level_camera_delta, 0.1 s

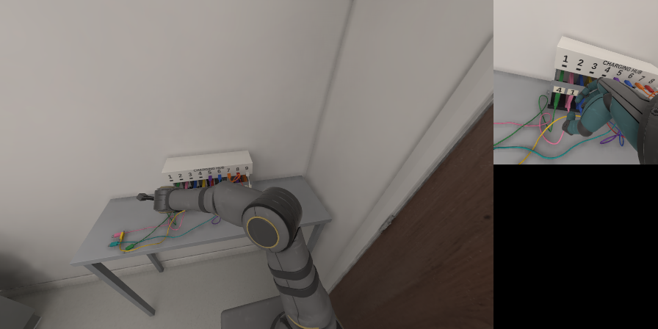R -294 506 437, -45 89 10, 20 -1 98, 12, tips 14 22 90, 14 57 91, 5 37 62. Base. Camera 1543, 0 59 81, 100 0 0

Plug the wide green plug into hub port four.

R456524481499469500501t500499500i500500500m500500501 B500500500
